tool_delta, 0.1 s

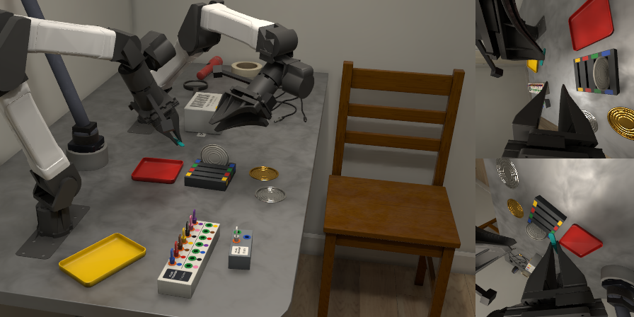R -122 531 1189, 32 88 35, -78 45 -43, 8. L -37 511 1237, -58 61 -54, 41 79 45, 26. Camera 656, 1 43 90, 100 -2 0

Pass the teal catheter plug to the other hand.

R493491503501496484492 L500496505502501501498
